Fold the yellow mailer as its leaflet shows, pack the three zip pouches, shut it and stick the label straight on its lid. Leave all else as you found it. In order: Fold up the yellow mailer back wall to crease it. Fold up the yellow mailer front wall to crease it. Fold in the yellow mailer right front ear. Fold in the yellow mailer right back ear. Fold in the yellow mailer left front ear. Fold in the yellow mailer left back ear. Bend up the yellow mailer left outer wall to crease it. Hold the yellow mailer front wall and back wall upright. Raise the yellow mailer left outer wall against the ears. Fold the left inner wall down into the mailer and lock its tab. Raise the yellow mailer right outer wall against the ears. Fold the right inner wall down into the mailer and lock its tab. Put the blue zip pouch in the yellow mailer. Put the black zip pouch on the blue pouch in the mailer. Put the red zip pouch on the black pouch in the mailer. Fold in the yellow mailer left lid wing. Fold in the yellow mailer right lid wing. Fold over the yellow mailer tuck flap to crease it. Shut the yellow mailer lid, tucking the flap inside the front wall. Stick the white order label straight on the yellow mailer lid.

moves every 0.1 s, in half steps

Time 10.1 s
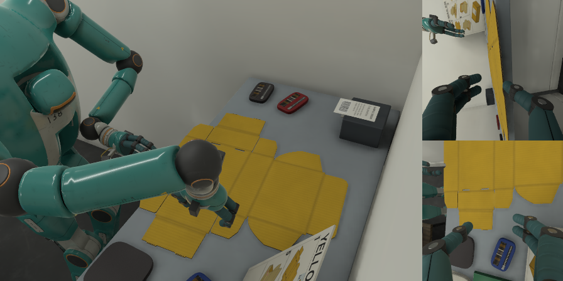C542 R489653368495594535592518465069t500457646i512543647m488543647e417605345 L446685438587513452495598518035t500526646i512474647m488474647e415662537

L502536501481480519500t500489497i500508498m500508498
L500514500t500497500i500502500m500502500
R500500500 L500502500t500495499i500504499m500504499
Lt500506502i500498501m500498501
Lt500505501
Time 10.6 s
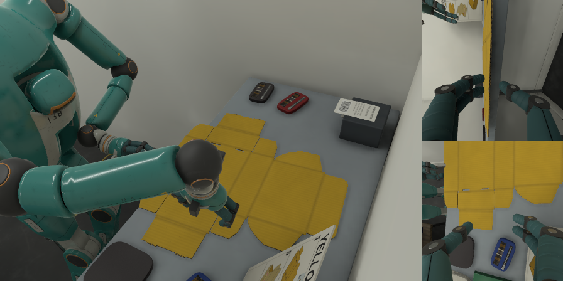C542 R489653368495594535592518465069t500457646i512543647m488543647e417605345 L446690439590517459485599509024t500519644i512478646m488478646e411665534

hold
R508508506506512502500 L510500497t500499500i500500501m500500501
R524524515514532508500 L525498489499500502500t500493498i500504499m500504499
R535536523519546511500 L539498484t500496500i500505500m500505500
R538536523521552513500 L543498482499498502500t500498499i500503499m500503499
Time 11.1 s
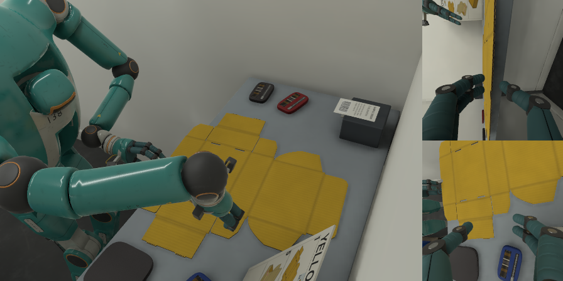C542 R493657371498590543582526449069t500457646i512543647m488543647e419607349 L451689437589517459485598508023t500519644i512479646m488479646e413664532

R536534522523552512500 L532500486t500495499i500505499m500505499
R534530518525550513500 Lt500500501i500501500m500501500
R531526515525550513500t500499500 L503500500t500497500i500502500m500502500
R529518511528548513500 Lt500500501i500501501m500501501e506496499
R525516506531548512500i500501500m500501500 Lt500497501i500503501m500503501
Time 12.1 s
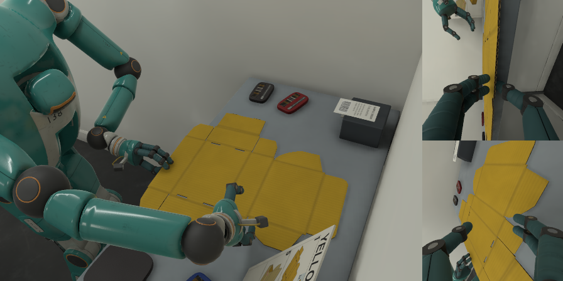C542 R509667377532560573509575435071t500456646i512543647m488543647e419620355 L455689435590518460484598508007t500512645i512488647m488488647e416663531

R519508494526534512500e485522487 L504480501500498503500t500495500i500505500m500505500
Re488512486 L515446503504496508500t500495500i500506500m500506500
R501500498503504500500 L524420505507496510500t500497499i500503499m500503499
L528412503507498510500t500491495i500506496m500506496e541470498
L525414503507498510500t500485491i500510494m500510494e543468492
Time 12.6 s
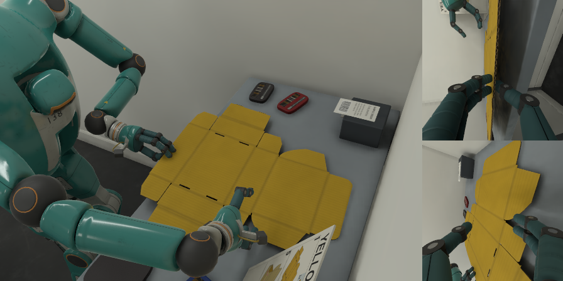C542 R512668376541553575495583444072t500455646i512544647m488544647e417623353 L459675436589525462477597512000t500509646i512492647m488492647e422659531

R500502500 L525412506507496510500t500484491i500511494m500511494e544468487
L525412506509496511500e543468482
L525414506509496511500t500486493m500511495e542466476
L525414503508498513500e544462473
L525414503508498513500e544460473
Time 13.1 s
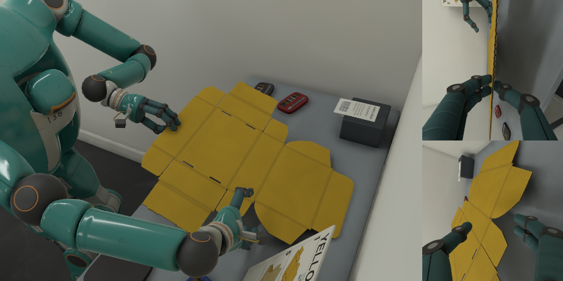C542 R512668376541553575496583444072t500455646i512544647m488544647e417623354 L466652437587538467467593518000t500507645i512493646m488493646e433650526

L525414506506502512500e543456479
L525412506503508512500e539450494
L520432507502510511500e530460502
L509466501
hold
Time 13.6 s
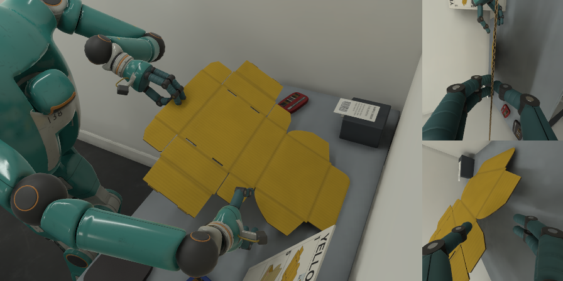C542 R511668377541553575496583444072t500455646i512544647m488544647e417623354 L471634439581547464459588523000t500507645i512493646m488493646e442640524

hold
L500500500
R509500511503504500500
R522502531506508499500
R533504546507512498500
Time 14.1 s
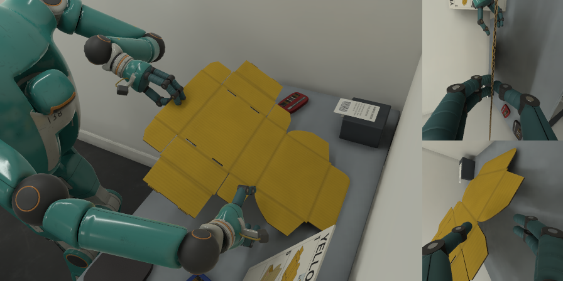C542 R514668379543551575494584446072t500455646i512544647m488544647e418624355 L471634438581547464459588523000t500507645i512493646m488493646e442640523

R538502550508512496500
R537504552506512495500
R537504552505512496500
R526504539t500502500i500498500m500498500 L496524502499496494500
R510500520t500508500i500494500m500494500 L485564507499488484500
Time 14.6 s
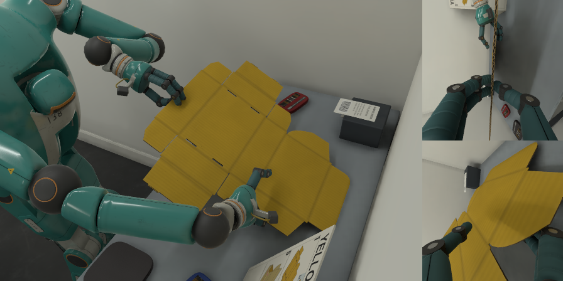C542 R523669392551546572492587451072t500455646i512544647m488544647e421626363 L471635439582545465460589522000t500507645i512493646m488493646e441641524

R496502505499498502500t500501500i500499500m500499500 L479594509497484478500e453556520
R490502500t500506500i500495500m500495500 L476602510492490477500e446552533
R492498501500496503500t500510498i500491499m500491499 L476602512490500480500e446544547
R492502501500496503500t500517497i500486498m500486498 L475604514490506483500e445536554
R492502504500496503500t500512498i500489499m500490499 L477604515491510486500e449526552
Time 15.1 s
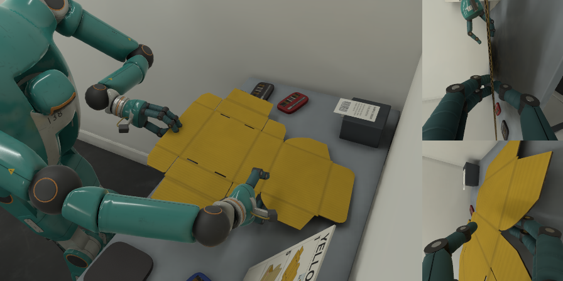C542 R521669393549547574491586451050t500468644i512535646m488534646e421626362 L465662442590527467476596514000t500507645i512491646m488494646e427654534

R492500501499496502500 L478602513491512491500e453518547
R490502500499496502500t500495502i500500501m500501501 L478604513492514494500i500514495m500509496e457516538
R492500501499496502500 L478602513492514494500e464514528
R494502501500496503500i500501501 L482580511495510496500t500493496i500507497m500505498
Rm500501501 L492538504t500499500i500499500m500501500
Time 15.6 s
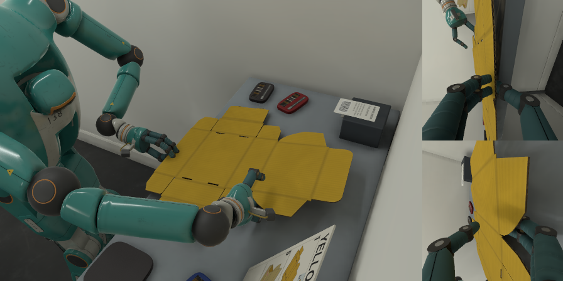C542 R519670394546548575491586450045t500469645i512531646m488531646e420626362 L459686445588518456484598509000t500508645i512492646m488494646e416659543

R500498500 L500508500500502500500t500500499i500498500m500499500
L500498500500502500500t500501499i500496500m500498500
L500498500t500499499i500498500m500499500
Lt500501500i500498500m500499500
L488500506500502500500t500506500i500494500m500493500
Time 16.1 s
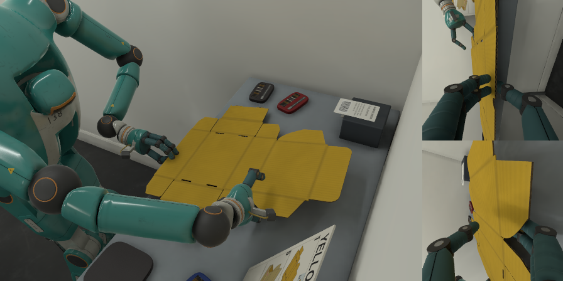C542 R519670394545548575491586450047t500468645i512532647m488532647e421626362 L459689445587518454484598509004t500511645i512489646m488491646e416659543

L464500518503502500500t500508500i500495500m500491500
Rm500498500 L458486524510504497500t500509500i500493500m500490500
Rm500498499 L470462518516508495500e508480523
L488446506520510493500t500506500i500494500m500494500e527470517
L498446499524512490500m500496500e535468510
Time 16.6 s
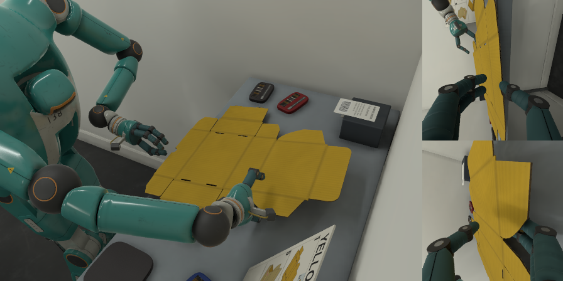C542 R519669394545548575492586450047t500468645i512532647m488531647e421626362 L451682449585520451489597520023t500521645i512481646m488481646e416655549

L508456493526512492500t500505500i500494500m500494500e538470503
L516468492525510493500e537470497
L523478489525510493500t500505500i500494500m500494500e538470493
L528484488525512493500t500504500e539466494
L533486489525512493500t500506500i500494500m500495500e542462493
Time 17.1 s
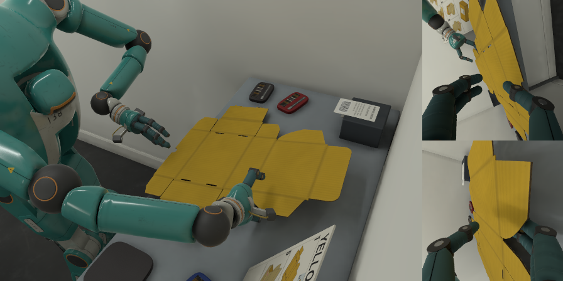C542 R519670394545548575491586450047t500468645i512532647m488531646e421626362 L455674446581526448499590543037t500527645i512474646m488474646e427647548

L537484490528512493500
L537486490528512493500t500506500i500494500m500494500
L537488490526512494500
L536490492528512496500t500505500i500495500m500494500
L539490491529512494500t500504500i500496500
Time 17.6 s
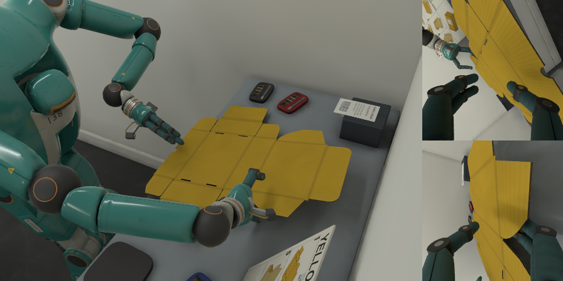C542 R519670394545548575491586450047t500468645i512532647m488531646e421626362 L465670444577534446510577563050t500534645i512467646m488467646e437635546

Rm500500501 L540490492529512494500t500506500i500494500m500494500e537444487
L538490493528514496500t500504500e537440487
L538490493528514496500t500506500i500494500m500494500
Rm500499500 L538494493530512497500t500504500
L538492493530512497500t500506500i500494500m500495500
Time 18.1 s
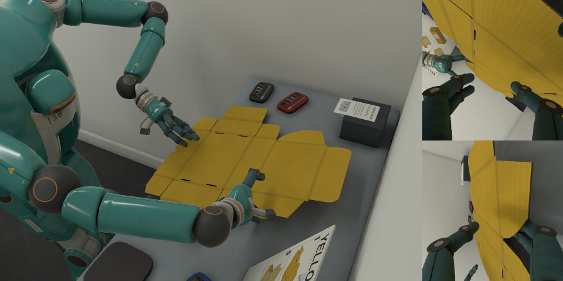C542 R519670394545548575491586450047t500468645i512532647m488532647e421626362 L476668442573545448522557579064t500541645i512460646m488460646e446621542

L536494494528514496500t500504500i500496500
Rm500499499 L535496496528514496500t500506500i500494500m500494500
L535498496528512496500t500504500i500496500
Rm500499499 L531500495527512497500t500505500i500494500m500494500
L528504496525512496500t500504500i500496500e515456476
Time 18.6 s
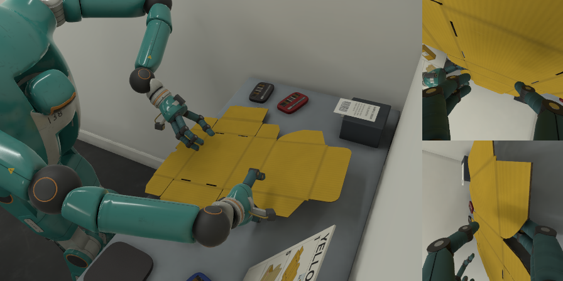C542 R519670394545548575491586450047t500468645i512532647m488531647e421626362 L485668440569555452534534588078t500548645i512453646m488453646e451608537

L528506498525512496500t500506500i500494500m500494500
Rm500499500 L526508499522512497500t500504500i500496500
L521514498521510498500t500505500i500495500m500495500
L518518499518508499500
L511528498516508499500
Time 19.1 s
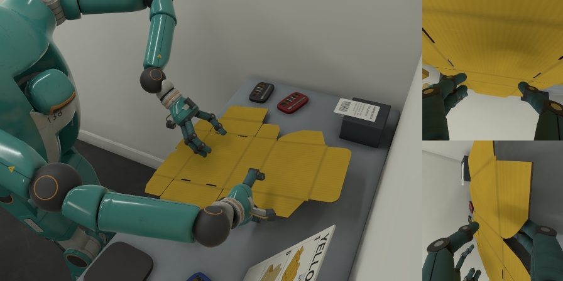C542 R519670394545548575491586450047t500468645i512532647m488532646e421625363 L491671440566562457544514589091t500554645i512447647m488447646e454601531

L503540502513506499500
L499546502
L497548500504502501500
L500546500
Rm500498500 L500546500500500500500e498530489
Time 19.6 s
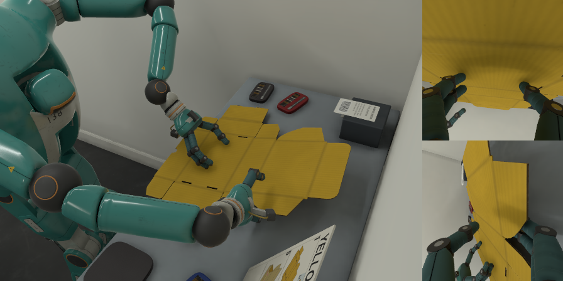C542 R519670393545548575491586450048t500468645i512532647m488534647e421625363 L492682440565564459547508588093t500556645i512446646m488446646e454607528

L499540502i500499500
Rm500493499 L496528502
Rm500492499
Rm500490498 L496522502
hold
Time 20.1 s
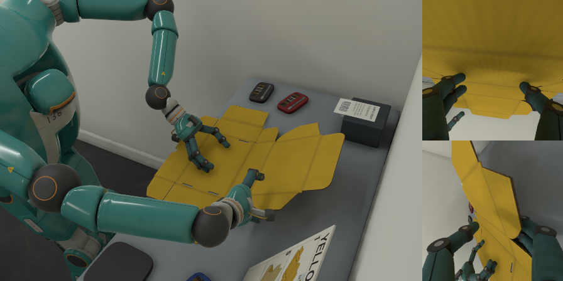C542 R519670394545548575491586450049t500468645i512532647m488536647e421626363 L492685440566563459547508588093t500556645i512446646m488446646e454609527

R500496500503498492500m500489498 Lt500500501i500499501
R496494502508494479500m500489498
R492492501512492469500m500489498
R492492504515492466500m500489498 Lt500499501
R491492506515492466500m500489498
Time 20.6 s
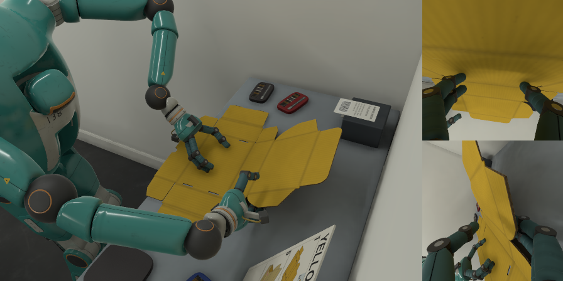C542 R517669394549533581511590457047t500468645i512532647m488533646e417632361 L492685440566563459547508588093t500556645i512446647m488446646e454609527

R491494506510490465500
R490492510505490466500m500490499 Li500498500
R491492516500490466500
R490490517492486467500m500492499 Li500498500
R490488520484484471500 Lt500499500
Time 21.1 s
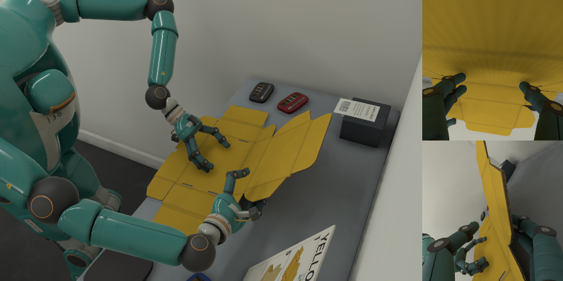C542 R514666396549516586542582461045t500468645i512532647m488528646e416635363 L492685440566563459547508588093t500556646i512446647m488446646e454609527

R484496525478482476500m500495500 Li500497500
R472516529474480481500e480514480
R460534530472480484500m500496500
R455540534472480484500
R459534529472484484500m500495499 Li500498501
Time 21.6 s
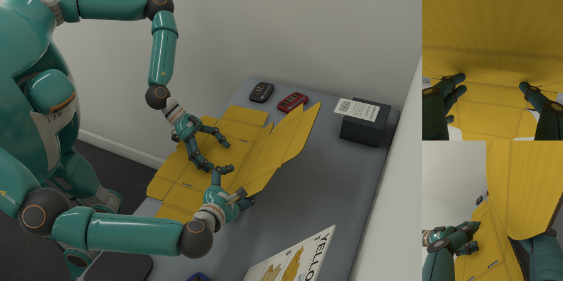C542 R506670404538528588564561453047t500468645i512532647m488531647e410640359 L492685440566563459547508588093t500556645i512445646m488446646e454609527

R467520525470488483500
R471510519470492480500
R475506517471494479500i500498499
R475506517472494477500i500497499
R475506517473494476500m500492498 Li500497500
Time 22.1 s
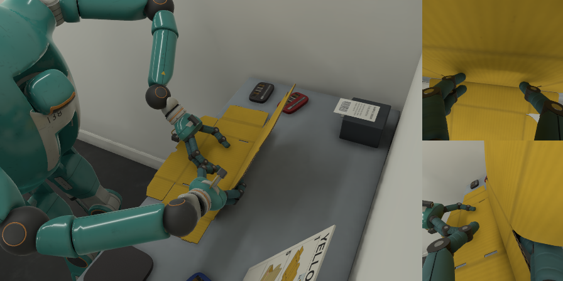C542 R499672408540543581577533445048t500468645i512533647m488533647e402643351 L492685440566563459547508588093t500556645i512446647m488446646e454609528

R471506516477492473500
R468506514483490473500i500497500
R465508514486484472500i500497500m500491498
R465508511488480472500i500498500e472512487
R459512512492478474500i500500501
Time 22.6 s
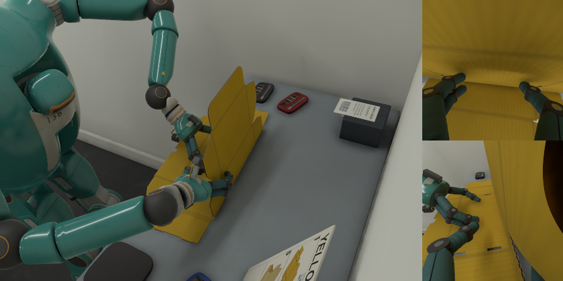C542 R491673411543544578587501451048t500468645i512531646m488534647e393647346 L492685440566563459547508588093t500556645i512446647m488446646e454609528

R450520518495478479500m500489498
R455522517498482486500m500487498
R473516513501490496500i500498499m500484498
R504502501504498508500m500482498 Li500499500
R541482485508506523500i500499499m500482497
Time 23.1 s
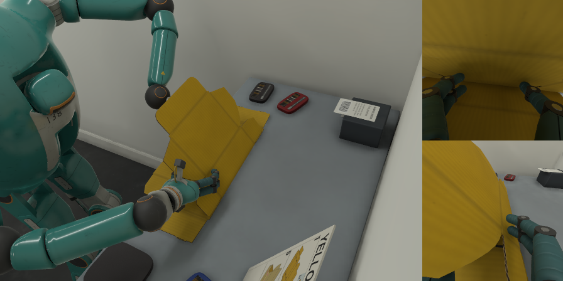C542 R484675413540541582591491460046t500468646i512531647m488530646e389650346 L492685440566563459548507588094t500556645i512444646m488446646e454609527

R562474469510512530500 Li500500501
R560482462511516533500i500501500 Lt500499501i500501500
R536494444508516530500m500497499
R505498415504512528500m500501500
R486498393503510522500m500507502
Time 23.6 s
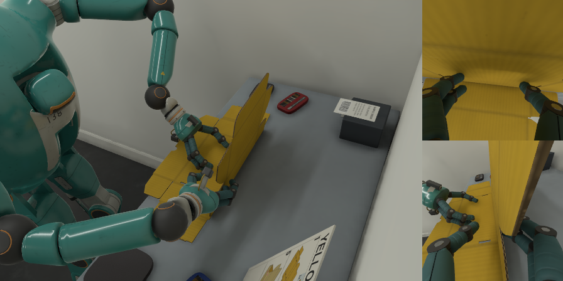C542 R494671400538545581585519450042t500468646i512531646m488521644e398642346 L492685440566563459547507588094t500556646i512444646m488446646e454609527

R480498389501510518500m500508502 Lt500498501i500502501
R484500414501508513500m500508501e483478465
R495500459m500505501
Li500502501
R503502502
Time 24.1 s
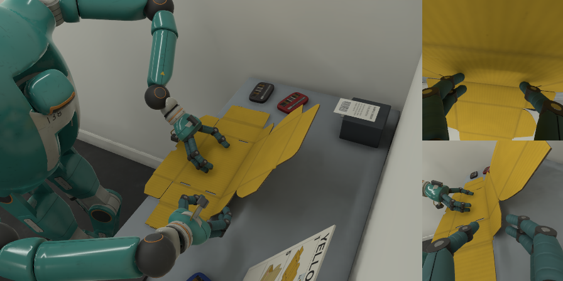C542 R491670383537547580580527446046t500468646i512531646m488531647e394638339 L492685440566563459547507588094t500556646i512444646m488446646e454609527

Li500503501
R494500515491500499500 L504508501505498511500t500498500
R477496545473500493500 L508484499513498522500t500497500i500504501
R462494569461500486500t500501500i500499500m500499500 L511464498519498531500t500498500i500502501m500502501
R453498582457500484500 L515458496523496537500t500493500i500506501m500507501
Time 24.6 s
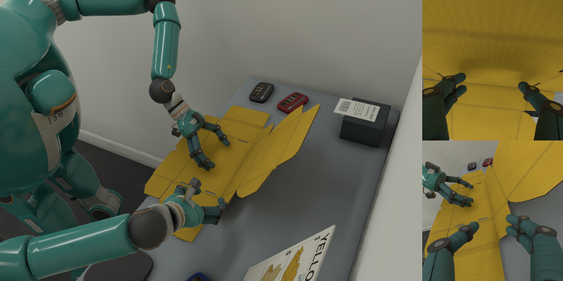C542 R487669391541558570581513443046t500468646i512531646m488531647e389636334 L493681440557575466545505589091t500554646i512446647m488446646e456599523

R450508589459498485500 L516474499527496542500t500490500i500508500m500511501e506424448
R452516593461498486500 L518488499528498543500t500498500i500503500m500502500e503454445
R453518592462498484500t500501500 L520496500527500544500t500500499i500503499m500501499
R452518589463498483500 L519504501524502545500t500504500m500500499
R449518587462498484500i500499500m500499500 L514516501523502544500t500503500i500499500m500501500
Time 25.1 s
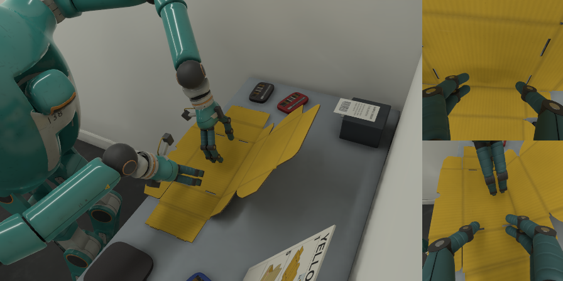C542 R474672415550573547581480445044t500469646i512530646m488530647e391636335 L498677440525596488543500590080t500550646i512452647m488453646e457588509

R446518584463500486500 L509532501519502539500t500499500i500501500m500502500
R444520583465500487500 L506540499512502531500t500492500i500506500m500506500
R442524579464500488500t500501500 L502544501509502521500t500498500i500500499m500501500
R442530576464500488500 L502538501506502512500t500499500i500501500m500499500
R444542570467502491500 L502522501
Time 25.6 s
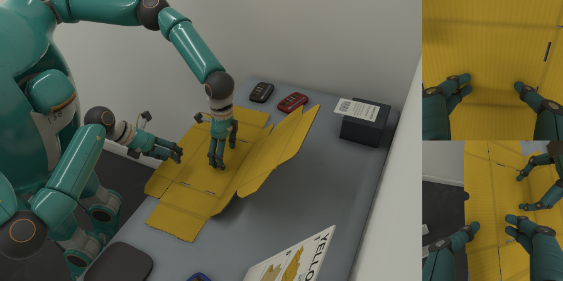C542 R458678436559578521577453456043t500470646i512530646m488530647e401647354 L499685440500600499545501589075t500547646i512454646m488456646e455600495

R450546558472502494500 Li500499500m500497500
R475530531482502497500 Lt500502500i500498500m500496500
R494510508
Li500498501m500495501
Lt500503500
